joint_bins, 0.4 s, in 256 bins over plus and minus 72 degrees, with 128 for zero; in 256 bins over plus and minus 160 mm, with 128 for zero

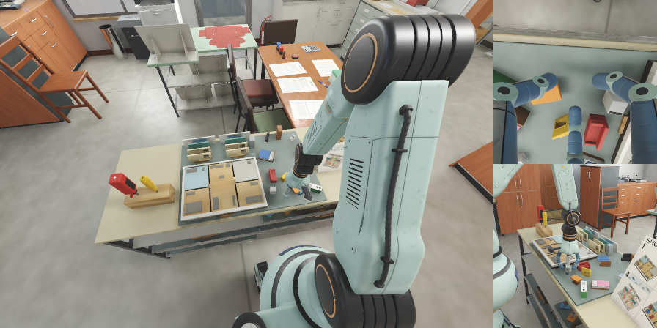R joints 9 32 133 4 14 -77, 324 -55 74, -6 1 -100, 43 90 -2, 47, tips 0 -32 147, 27 16 147, -27 16 147. Torso joints 314. Base. Camera 39 198 774, 55 -9 -83, -17 -99 0

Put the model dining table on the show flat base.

130 129 126 128 129 205 86 128 128 128 128 128 128 128 128 128 128 128 128 128
